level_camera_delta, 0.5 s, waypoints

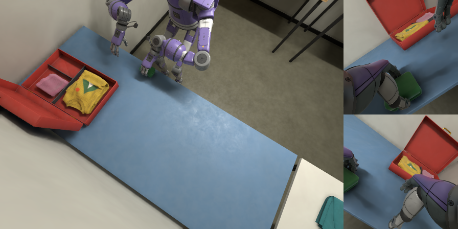R -260 1007 798, 1 100 0, -53 0 -85, 85, tips 15 -3 125, 21 96 125, 4 97 126, -13 97 122. L -92 1068 698, -6 100 4, 57 0 82, 60, tips 15 -10 124, 21 -85 126, 4 -85 125, -13 -85 122. Base. Camera 1899, 7 94 32, 100 -8 0

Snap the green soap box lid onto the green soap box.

R500500500t500500500i500500500m500500500r500500500 L500510500499500500485t500473496i500515499m500508499r500504500
